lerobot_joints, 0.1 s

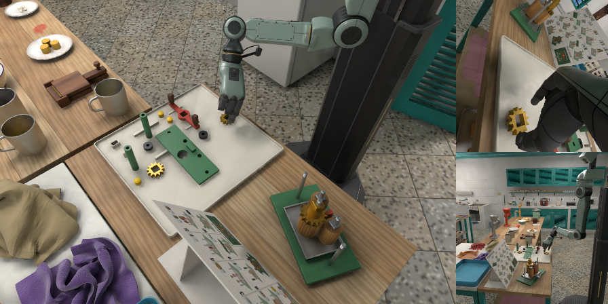R joints 43 -4 95 40 -89 -111, 432 -145 53, 24 -11 -97, 45 89 1, 39, tips 20 16 149, 20 96 150, 8 53 90, -13 48 80. Torso joints 826. Base. Camera 885 490 823, -36 -50 -79, -81 58 0
{"j1.pos": 42.6, "j2.pos": -3.8, "j3.pos": 94.5, "j4.pos": 40.0, "j5.pos": -88.7, "j6.pos": -111.1, "grip.pos": 34, "thumb_x.pos": 19.7, "thumb_y.pos": 16.1, "thumb_z.pos": 148.8, "index_x.pos": 19.7, "index_y.pos": 95.9, "index_z.pos": 150.2, "middle_x.pos": 7.9, "middle_y.pos": 52.6, "middle_z.pos": 90.1, "ring_x.pos": -13.4, "ring_y.pos": 48.3, "ring_z.pos": 80.2, "t1.pos": 826.5, "forward.pos": 0.0, "left.pos": 0.0, "turn_left.pos": 0.0}

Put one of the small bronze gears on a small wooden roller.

{"j1.pos": 42.6, "j2.pos": -3.8, "j3.pos": 94.6, "j4.pos": 39.4, "j5.pos": -88.6, "j6.pos": -111.1, "grip.pos": 34, "thumb_x.pos": 19.8, "thumb_y.pos": 16.1, "thumb_z.pos": 148.8, "index_x.pos": 19.7, "index_y.pos": 95.7, "index_z.pos": 150.2, "middle_x.pos": 7.8, "middle_y.pos": 53.3, "middle_z.pos": 89.7, "ring_x.pos": -13.4, "ring_y.pos": 48.5, "ring_z.pos": 80.6, "t1.pos": 826.5, "forward.pos": -0.1, "left.pos": 0.0, "turn_left.pos": 0.0}
